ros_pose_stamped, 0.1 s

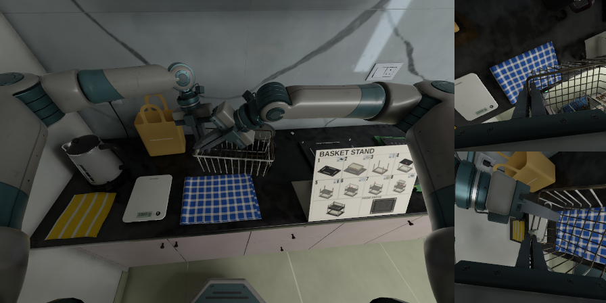R 509 87 1165, 12 74 -66, -8 -66 -75, 3. L 571 80 1091, -17 -20 -96, -14 -96 23, 5. Base. Head 0 46. Camera 137 0 1530, 69 0 -72, 0 -100 0
right_pose: {position: {x: 0.5093, y: 0.0873, z: 1.1651}, orientation: {x: -0.909, y: 0.060, z: -0.040, w: 0.410}}
right_gripper: {position: 0.0030}
left_pose: {position: {x: 0.5708, y: 0.0800, z: 1.0913}, orientation: {x: 0.988, y: -0.077, z: -0.077, w: 0.109}}
left_gripper: {position: 0.0054}
base: {forward: 0.0000, left: 0.0000, turn_left: 0.000}
head: {pan: -0.001, tilt: 0.801}

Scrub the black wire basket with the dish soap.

right_pose: {position: {x: 0.5365, y: 0.0844, z: 1.1632}, orientation: {x: -0.910, y: 0.049, z: -0.053, w: 0.407}}
right_gripper: {position: 0.0000}
left_pose: {position: {x: 0.5717, y: 0.0789, z: 1.0923}, orientation: {x: 0.988, y: -0.075, z: -0.079, w: 0.111}}
left_gripper: {position: 0.0000}
base: {forward: 0.0000, left: -0.0001, turn_left: 0.000}
head: {pan: -0.003, tilt: 0.801}
